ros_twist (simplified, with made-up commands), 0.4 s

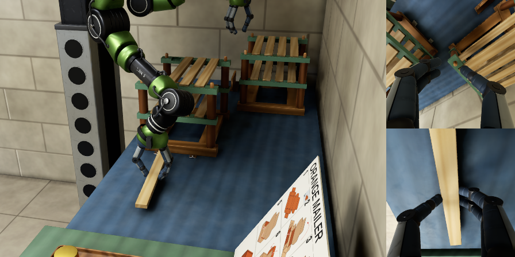R 212 -368 38, 0 -1 -100, 100 6 0, 27, tips 0 -23 145, 12 21 147, -12 21 147. L 382 261 332, -1 0 -100, 72 70 0, 35, tips 0 27 146, 12 -25 146, -12 -26 147. Base. Camera 539 -1405 688, -18 89 -43, 98 20 0

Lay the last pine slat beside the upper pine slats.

right_twist: {linear: {x: 0.083, y: 0.096, z: 0.210}, angular: {x: -0.02, y: 0.11, z: 1.42}}
right_gripper: {position: 0.012}
right_thumb: {thumb_x: 0.000, thumb_y: 0.000, thumb_z: 0.000}
right_index: {index_x: 0.000, index_y: -0.003, index_z: -0.002}
right_middle: {middle_x: 0.000, middle_y: -0.004, middle_z: -0.002}
left_twist: {linear: {x: 0.000, y: 0.000, z: 0.000}, angular: {x: 0.00, y: 0.00, z: 0.00}}
left_gripper: {position: 0.035}
left_thumb: {thumb_x: 0.000, thumb_y: 0.000, thumb_z: 0.000}
left_index: {index_x: 0.000, index_y: 0.000, index_z: 0.000}
left_middle: {middle_x: 0.000, middle_y: 0.000, middle_z: 0.000}
cmd_vel: {linear: {x: 0.000, y: 0.000}, angular: {z: 0.000}}
